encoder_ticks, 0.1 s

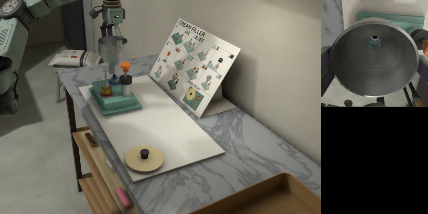R joints -61 113 67 92 65 110 150, 689 82 228, 0 0 -100, -18 -98 0, 115. Torso joints 584. Camera 79 -909 664, 56 64 -53, 77 -64 5
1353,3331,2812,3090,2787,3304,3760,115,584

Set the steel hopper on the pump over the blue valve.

1350,3322,2816,3104,2792,3294,3754,109,584
